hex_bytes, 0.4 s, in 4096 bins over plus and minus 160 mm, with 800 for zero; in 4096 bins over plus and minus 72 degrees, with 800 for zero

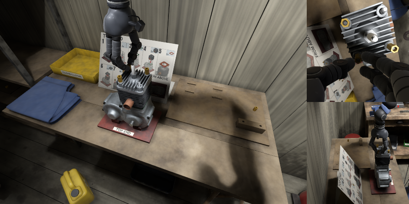R -95 303 473, -1 100 -1, -66 -1 -75, 9, tips 0 -17 177, 15 15 179, -15 14 178. Base. Camera 606, 0 74 68, 100 0 0

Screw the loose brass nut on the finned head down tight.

80181A7FB8048095F7F688007CD8028008258018007BB801800800800
